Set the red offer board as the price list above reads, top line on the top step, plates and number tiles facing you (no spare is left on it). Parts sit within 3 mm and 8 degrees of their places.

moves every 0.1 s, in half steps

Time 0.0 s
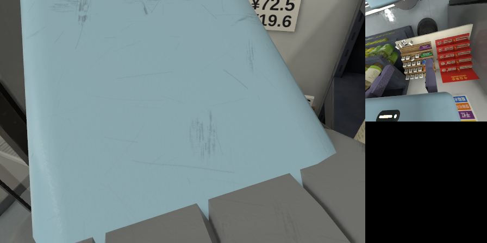C544 R481561329500600500408500540072e503523252

R500500500500500500460
R504506505500500500460
R509516512500502500460
R516534526498508501460
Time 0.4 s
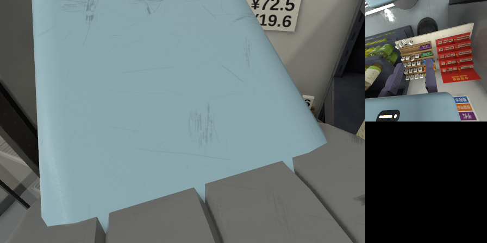C544 R482563330500600500409500541039e503523252

R525552538496518501500
R533566549493532505500
R541574557492548507500
R541576559492558507500
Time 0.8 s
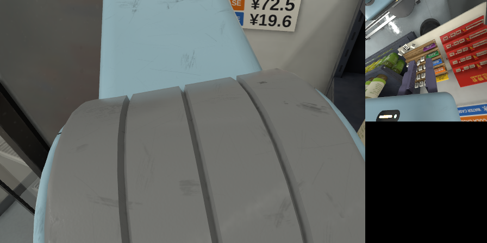C544 R490578342495600495425500566020e502525262

R541576557492558507500
R543576557493560511500
R543576559494560513500
R543574557494560513500
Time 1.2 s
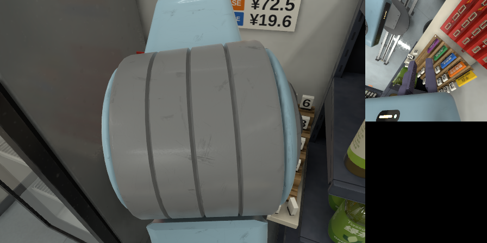C544 R499595354484599493462500592020e502528276

R541576557496560512500
R541576557499560513500
R542576555500560513500
R541576553502558512500
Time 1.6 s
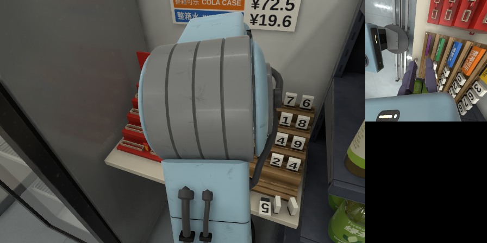C544 R508612367474596502507500600020e504534290

R541580553503558514500
R535580549504548511500
R531582542505534507500
R519566529503518503500
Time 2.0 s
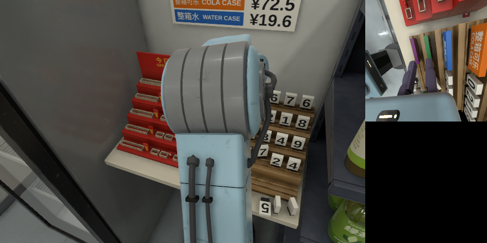C544 R516630377469594513538500592020e507541302

R513550517
R505536507
R501526502
R500516500
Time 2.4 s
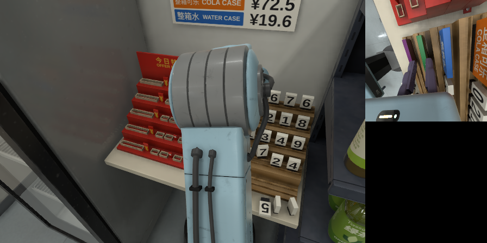C544 R517637378469594514540500592020e508545307

R500508500
hold
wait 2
R502498499
R504498499 B500502500
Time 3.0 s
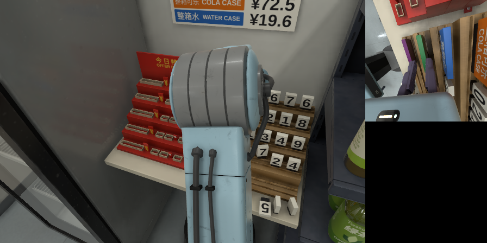C544 R517638378469594514539500592020e508545307

R506500498 B500504500
R507502497 B500505500
R511500496 B500505500
R515500494 B500506500
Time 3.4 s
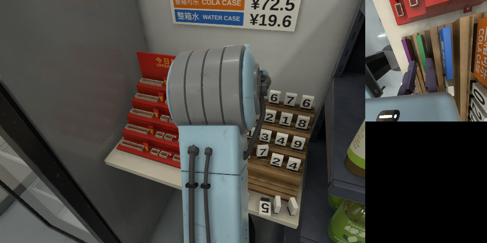C544 R517638378469594514539500592020e508545308

R514500493 B500508500
R514500493 B500510500
R518500491 B500510500
R522500492 B500511500
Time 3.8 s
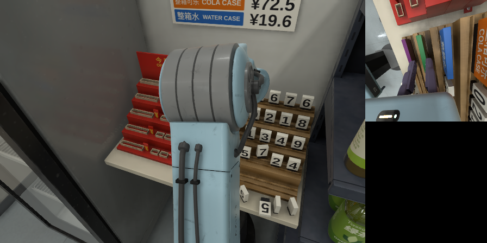C544 R517638378469594514539500592020e506545309

R522500492 B500512500
R522500490 B500513500
R526500488 B500513500
R527500488 B500514500
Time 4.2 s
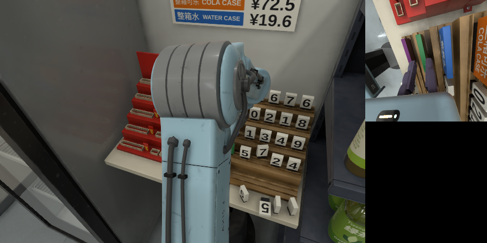C544 R517638378469594514540500592020e503544310

R526500488e506500498 B500515500
R527500488 B500516500
R529500487 B500516500
R531500486 B500516500
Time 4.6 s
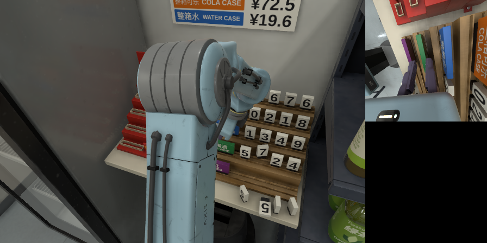C544 R517638378469594514540500592020e499544312

R529500487 B500516500
R531500486 B499516500
R531500486 B499517500
R531498486 B501517500
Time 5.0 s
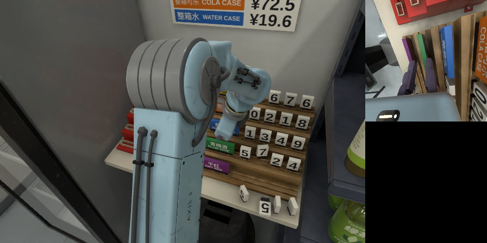C544 R517638378469594514540499592020e496544314

R532500488 B501517500
R531500486 B499516501
R529500485 B499516501
R527500488 B500515500
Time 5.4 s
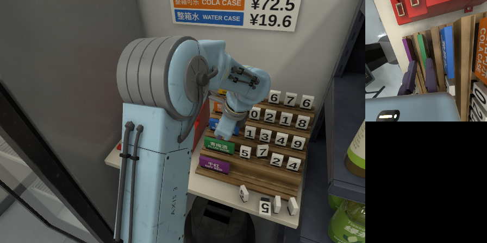C544 R517638378469594514539500592020e492544317

R530502489 B500515499
R527500488 B500515500
R526500490 B500514500
R524500491 B500513500
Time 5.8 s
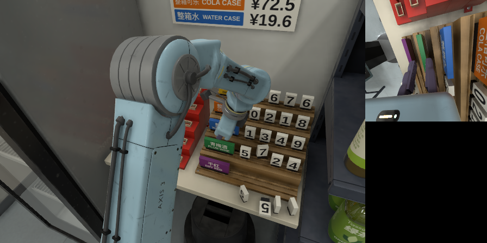C544 R517638378469594514539499592020e490545319

R524500489 B500512500
R522500490 B500512500
R518500491 B500511500
R518500491 B500509500
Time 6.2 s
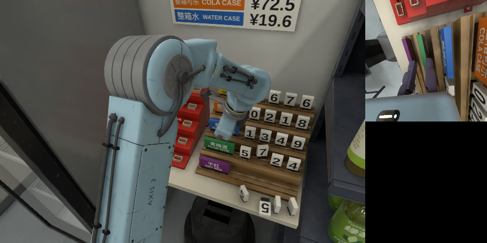C544 R517638378469594514539499592020e487545320

R517500494 B500508500
R513500495 B500508500
R509502497 B500507500
R509500495 B500505500
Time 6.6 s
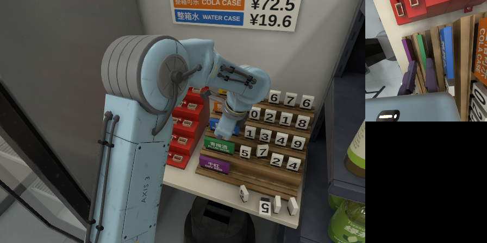C544 R517638378469594514539500592020e486545322

R509500497 B500504500
R506500498
R502500499
hold
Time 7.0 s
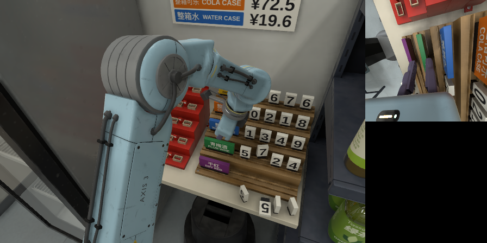C544 R517638378469594514539500592020e486545322

hold
hold
hold
R500502500e501496504
Re505490507
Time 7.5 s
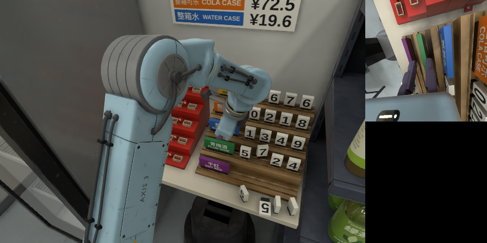C544 R517638378469594514539499592020e486545322

Re506484511
Re507480514
Re507478514
Re507480514
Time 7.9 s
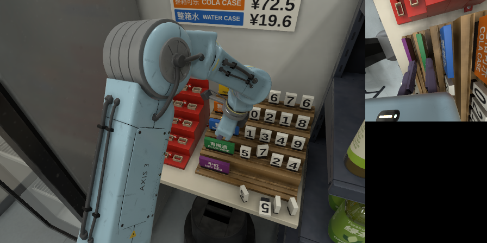C544 R517638378469594514539500592020e487541325

R500500500e507480514
Re506484511
Re505488507
R500500500
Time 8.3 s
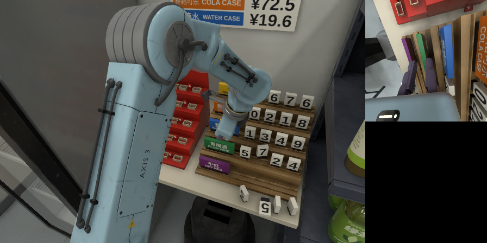C544 R517638378469594514539500592020e489537327

hold
hold
R496518501
R493536503498502501500
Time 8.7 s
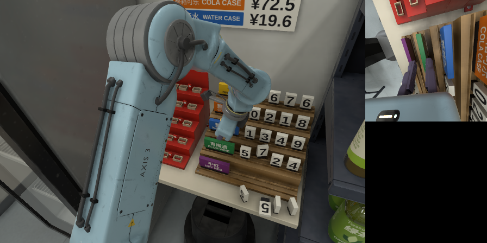C544 R517639378469594514539499592020e489538328

R493538503
R498526501
R499520498
R500520500
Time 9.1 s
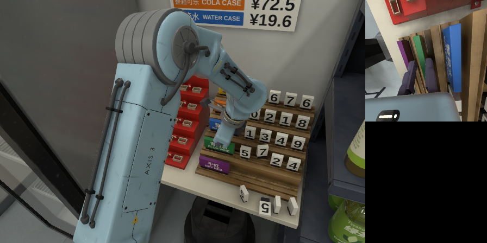C544 R516646378469594513540500592020e490541331

R499518498
R498514494500500500487
hold
hold
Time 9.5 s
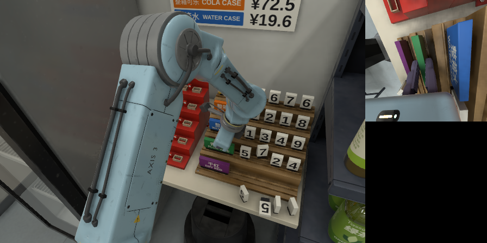C544 R516649378469594513540500592012e491542332

hold
hold
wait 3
R500496500
R500488500
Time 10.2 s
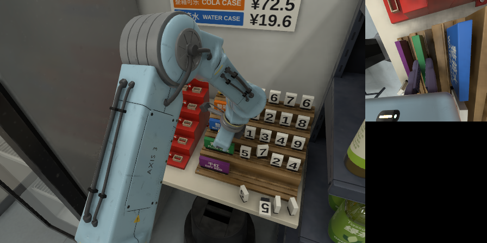C544 R516649378469594513540500592011e491542332

R497476503
R487462511
R474450522
R453438541502500499500
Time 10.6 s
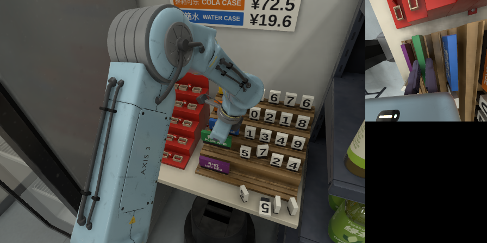C544 R513641380469594513540500592011e487538329

R437428554504500499500
R425424562504500499500
R423426567504500499500
R423432574504500499500
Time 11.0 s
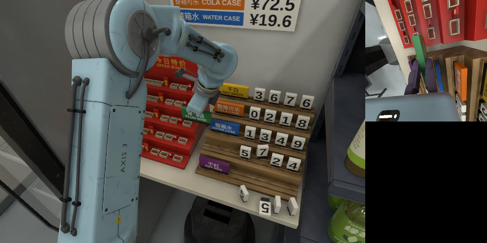C544 R498625394470594516540498591011e475534327

R421438579504500499500
R421446585504498499500
R424456588504498499500
R426464594506500500500
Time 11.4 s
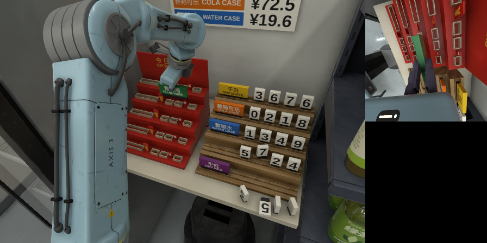C544 R480612412471594517540495592011e466537332

R428472598506500500500
R434480597504500499500
R439488593504500499500
R447502582
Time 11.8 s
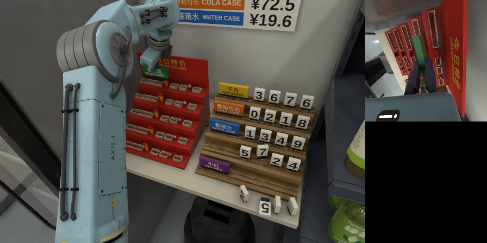C544 R465607433472594520540492591011e461549344

R457516567504500500500
R471528547
R483534528
R494534513
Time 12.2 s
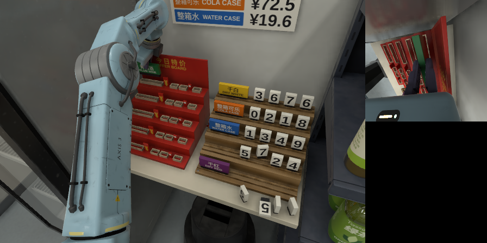C544 R458613444472594521540491591011e460562353

R500530504
R500516500
hold
hold
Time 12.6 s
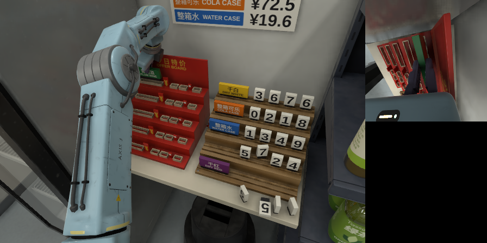C544 R458617445472593522540491591011e459563353

R502504499499500498500
R502508499
R500510500
R500510500
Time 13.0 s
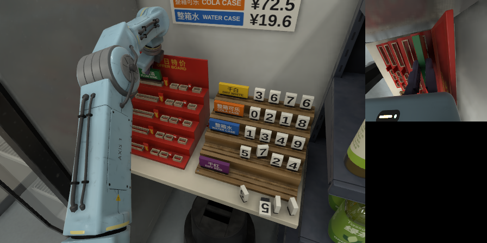C544 R458618445473594522540491591011e459564353

R500512500
R500516500
R500516500
R500512500
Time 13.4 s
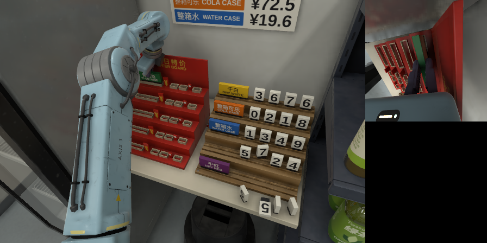C544 R458621445473594522540491591011e459564354

R500506500
hold
hold
R500500500500500500510
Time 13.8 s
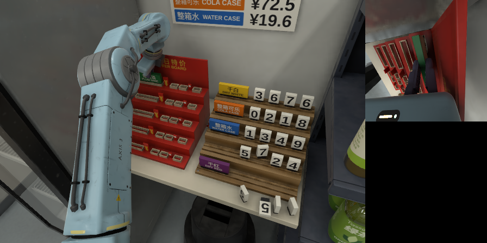C544 R458622445473594522540490591011e459564354

R500500500500500500509
hold
hold
R500498500
R500494500
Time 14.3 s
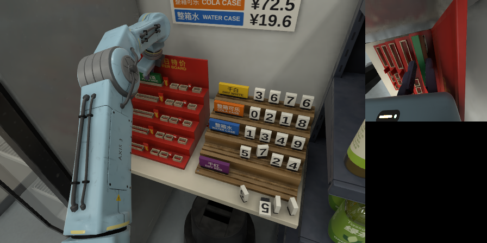C544 R458622445473594522540490591020e459564354

R502484499
R502474499
R512472493
R527474481497500499500
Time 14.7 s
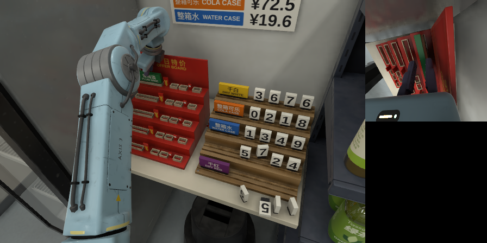C544 R459617444473594522540490591020e460562353

R552478468497500497500
R574484453497500497500
R593490442495500493500
R598494438493500492500
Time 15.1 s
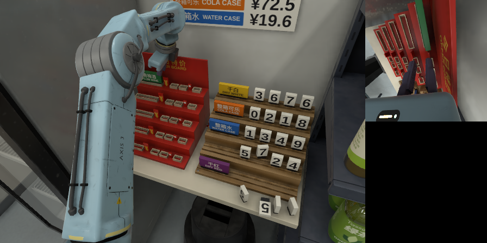C544 R474614434476595519539491592020e465553347

R600498437492502490500
R603500438491502488500
R603502438489500489500
R605504439489500489500
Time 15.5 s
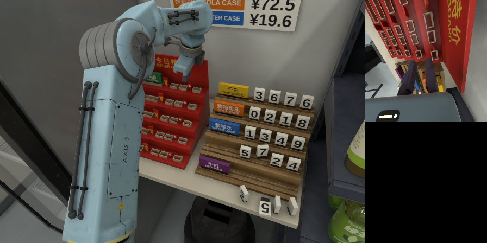C544 R497613421483598513539494592020e472547341

R605506439492502490500
R602508443492502490500
R605512444489502489500
R606518446489500489500
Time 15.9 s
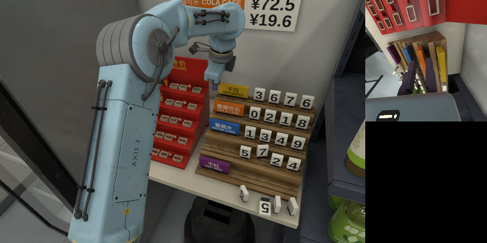C544 R520615408491599507540497592020e481545338

R606518446492500490500
R608518447492502490500
R600518452492502490500
R588520456495500493500
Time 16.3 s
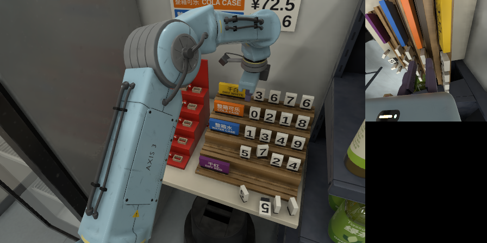C544 R543619396498600501540500592020e491548337

R572520465496500495500
R550516475
R529516487
R518516491
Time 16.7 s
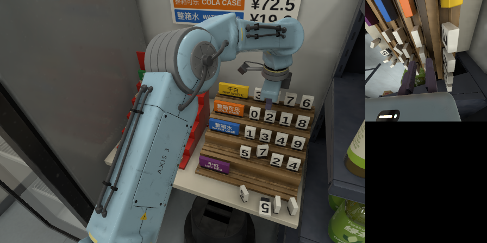C544 R555623390500600499540501592020e498551337

R509512497
R502506499
hold
hold
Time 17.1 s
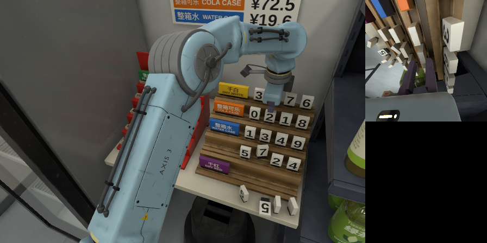C544 R556625390500600499540501592020e499552337

R500510500
R502520499
R502522499
R499520498
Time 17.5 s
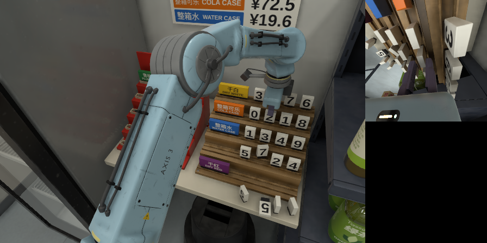C544 R557629389500600499540501591020e499553337

R497518497
R499514496500498500487
R499506496e493500505
R499502498500500500500
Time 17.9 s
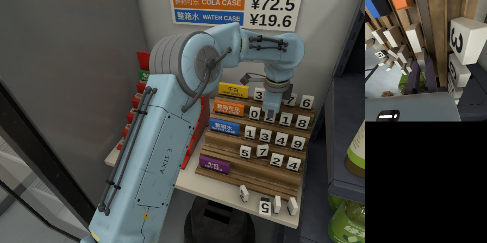C544 R556631389500600499540500592011e499553338

hold
hold
R502498499
R500496500
R500488500
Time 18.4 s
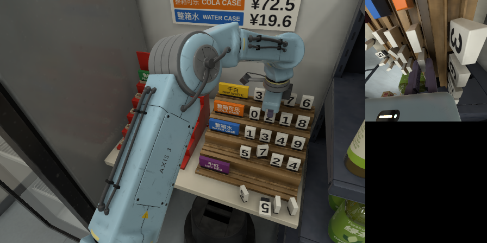C544 R556631389500600499540501592011e498553338

R500476500
R500458500
R496446501
R484440508
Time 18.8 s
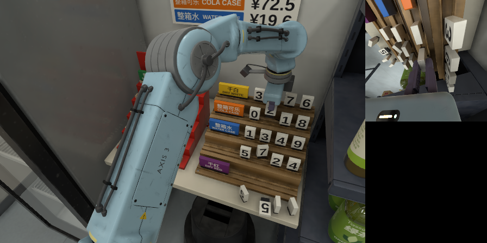C544 R556623389500600499540501592011e497550336

R468444518
R441454531502500499500
R418464543
R400472552502500499500
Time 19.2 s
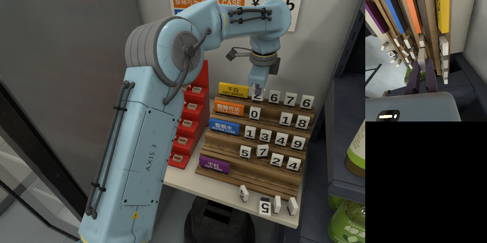C544 R544612395501600500540499592011e489546336

R393482557504500499500
R388488561504500499500
R389494563504500499500
R392500566504500499500
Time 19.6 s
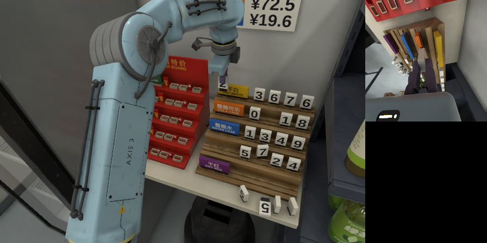C544 R519609409502600503540497592011e476545339

R393504568504500499500
R394508570504500499500
R398512570506500498500
R406516567
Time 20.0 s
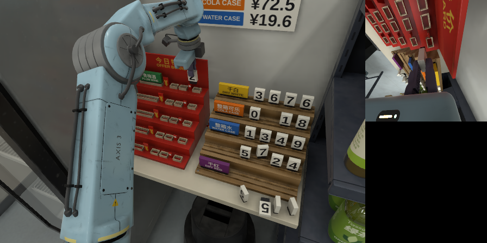C544 R496610424504600506540493591011e465551345

R414518560
R437522547503500501500
R460522530
R480522514
